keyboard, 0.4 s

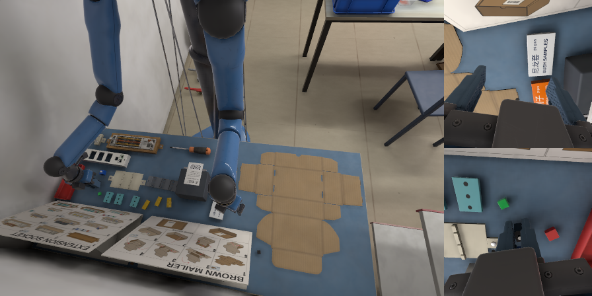R -664 891 285, 0 100 0, -100 0 -7, 13. L -60 814 168, 0 100 0, -87 0 50, 94. Base. Camera 921, -9 89 44, 99 10 0

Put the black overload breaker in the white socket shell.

R> d15 r32 w13 e1 x4
